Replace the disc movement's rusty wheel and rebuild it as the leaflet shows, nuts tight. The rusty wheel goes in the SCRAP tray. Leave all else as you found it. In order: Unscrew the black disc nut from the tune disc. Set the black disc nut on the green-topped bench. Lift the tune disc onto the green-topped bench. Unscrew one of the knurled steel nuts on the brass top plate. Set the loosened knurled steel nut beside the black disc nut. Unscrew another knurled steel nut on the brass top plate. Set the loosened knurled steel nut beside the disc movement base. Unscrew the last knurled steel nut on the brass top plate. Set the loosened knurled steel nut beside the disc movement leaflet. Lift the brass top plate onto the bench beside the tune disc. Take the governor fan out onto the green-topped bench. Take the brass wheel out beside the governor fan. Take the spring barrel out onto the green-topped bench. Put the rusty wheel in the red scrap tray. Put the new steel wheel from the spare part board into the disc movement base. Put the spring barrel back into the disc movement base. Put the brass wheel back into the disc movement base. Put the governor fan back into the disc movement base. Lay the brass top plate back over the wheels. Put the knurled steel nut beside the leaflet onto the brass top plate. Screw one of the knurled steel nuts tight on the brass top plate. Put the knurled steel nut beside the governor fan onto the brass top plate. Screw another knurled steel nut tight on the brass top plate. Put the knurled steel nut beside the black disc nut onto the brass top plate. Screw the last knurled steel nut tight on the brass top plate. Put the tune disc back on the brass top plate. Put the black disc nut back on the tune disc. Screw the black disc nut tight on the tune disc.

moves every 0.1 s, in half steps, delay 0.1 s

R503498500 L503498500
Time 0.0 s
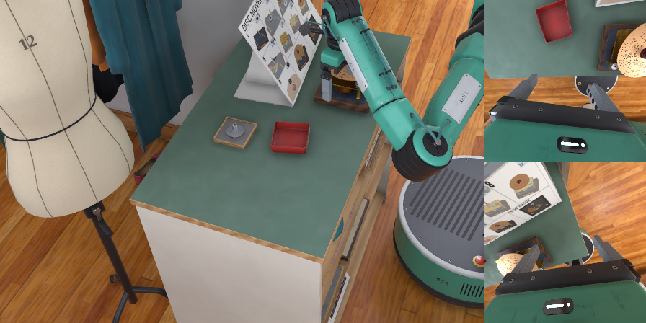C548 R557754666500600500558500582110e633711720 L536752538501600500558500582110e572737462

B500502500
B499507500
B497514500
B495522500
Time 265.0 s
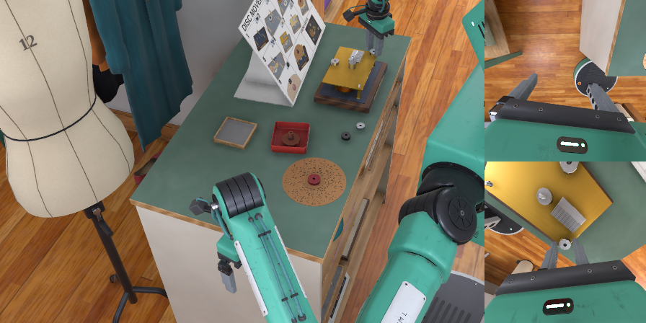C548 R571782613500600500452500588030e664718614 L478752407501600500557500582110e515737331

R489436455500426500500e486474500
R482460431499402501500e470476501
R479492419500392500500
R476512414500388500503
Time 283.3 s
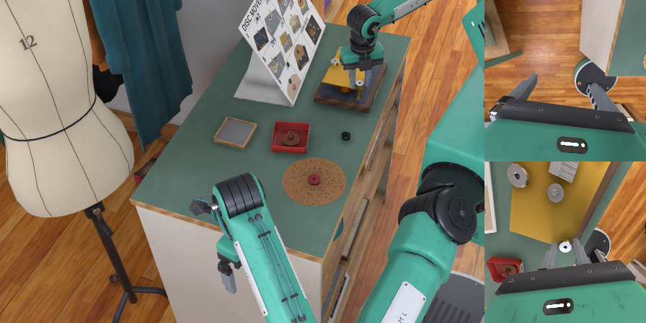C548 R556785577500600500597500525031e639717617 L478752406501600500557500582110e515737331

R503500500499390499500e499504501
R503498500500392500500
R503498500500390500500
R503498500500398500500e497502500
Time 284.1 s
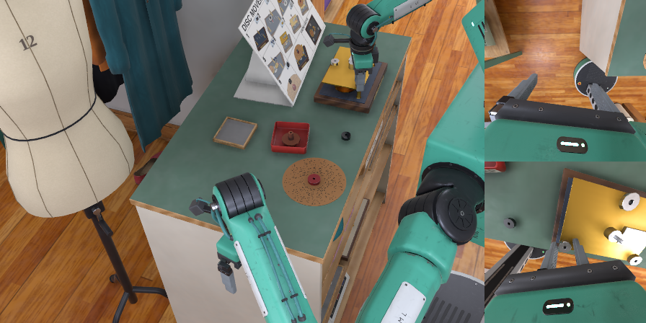C548 R556785577500600500499500600031e639718617 L478752406501600500557500582110e515737331

hold
hold
R501500501
hold
hold
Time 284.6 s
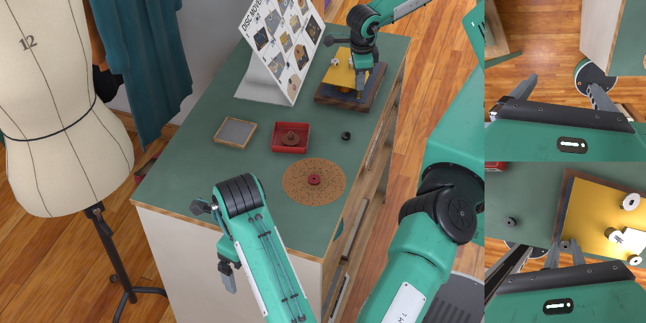C548 R556785577500600500499500600023e639718617 L478752406501600500557500582110e515737331

R501500501500548500500
R501500501500594500500e500496500
R501500501500610500500
R501500501500610500500
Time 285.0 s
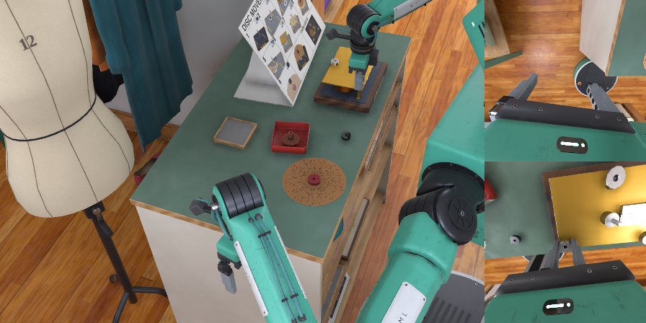C548 R556785577500600500542500591023e639718617 L478752406501600500557500582110e515737331

R501500501503610500500e497494500
R501500501501608499500
R501500501501612499500e497494500
R501500501501610499500
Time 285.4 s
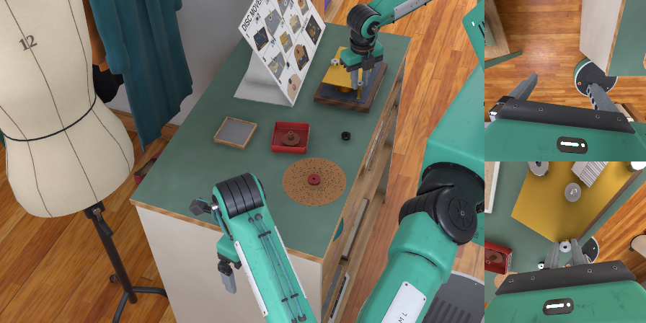C548 R556785577500600500596500529023e639718617 L478752406501600500557500582110e515737331

R501500501501608499500e497494500
R501500501501610499500
R501500501501610499500e492488497
R501500501501610499500
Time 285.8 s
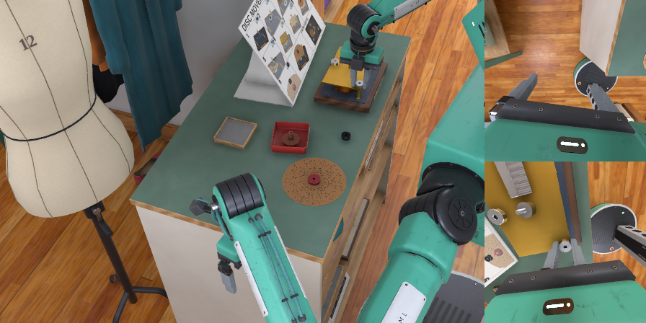C548 R556785577500600500586500449023e639717617 L478752406501600500557500582110e515737331

R501500501501610499500
R501500501501610499500
R501500501501608499500e497494500
R501500501501608499500
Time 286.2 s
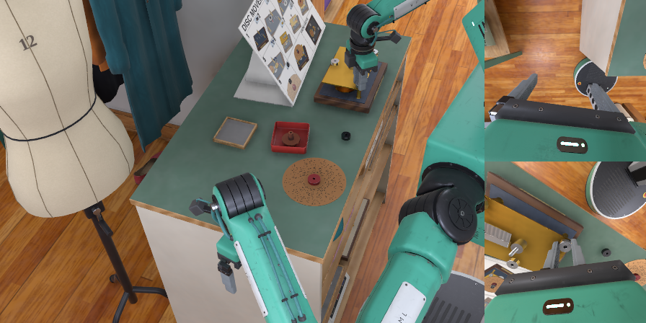C548 R556785577500600500520500402023e639716616 L478752406501600500557500582110e515737331

R501500501501610499500e496490499
R501500501503610500500
R501500501503610500500
R501500501501610499500e496492499
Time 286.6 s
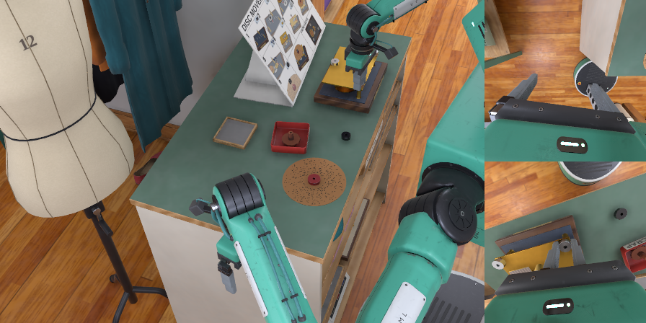C548 R556785577500600500441500419023e639714616 L478752406501600500557500582110e515737331

R501500501501610499500
R501500501501610499500
R501500501501608499500e492490497
R501500501503608497500
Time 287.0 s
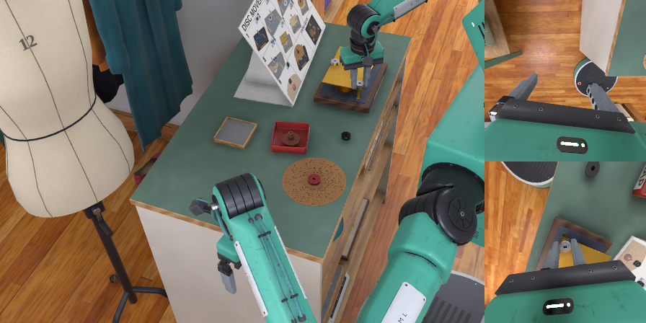C548 R556785577500600499401499490023e639713616 L478752406501600500557500582110e515737331

R501500501503610497500
R501500501501600499510
R501500501500562500507
R503498500500516500500
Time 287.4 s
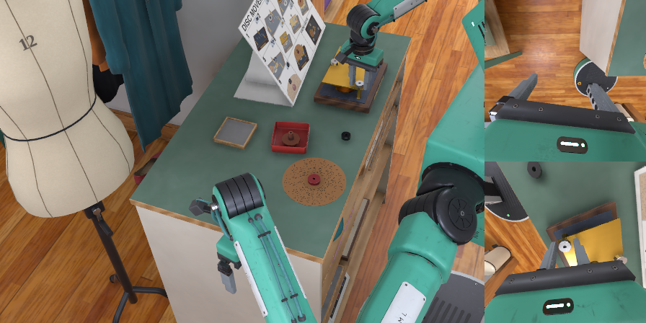C548 R556786577500600500421500561033e639712616 L478752406501600500557500582110e515737331

R504498499500458500500e496494499
R503498497500414500500
R501498499500396500500
R501500501500394500500
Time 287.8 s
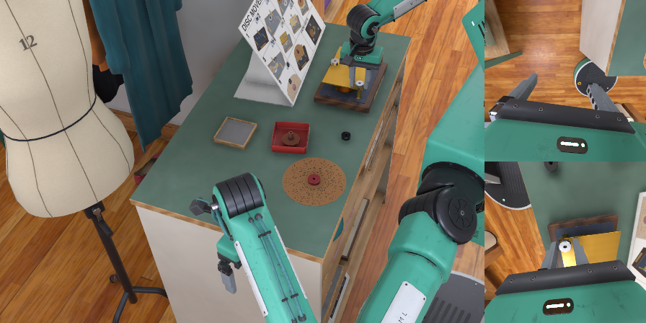C548 R556785577500600500403500526030e639712616 L478752406501600500557500582110e515737331

R503500503500392500500e497502500
R503498500500394500500
R501498499499394501500
R503500500499394501500e500506500
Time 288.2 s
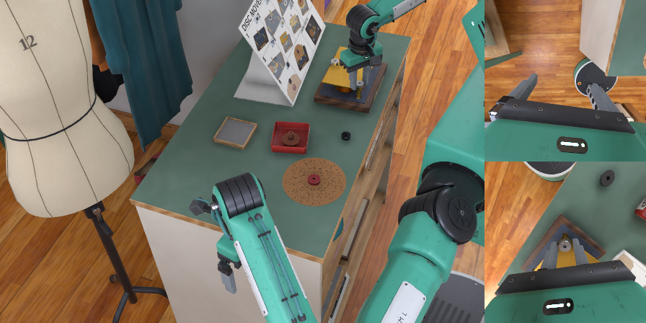C548 R555785577500600500415500447030e638713616 L478752406501600500557500582110e515737331

R504500501500394500500
R503498500500394500500
R501498499499394501500e497504500
R503498500499394501500
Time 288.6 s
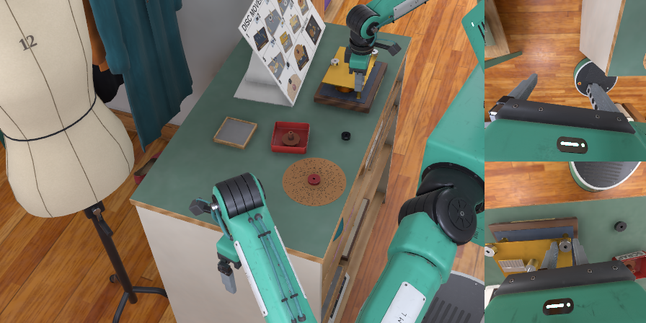C548 R556786577500600500480500402030e639715616 L478752406501600500557500582110e515737331

R503498500500394500500
R503500500500394500500e499504501
R503500500500394500500
R503498500499392501500
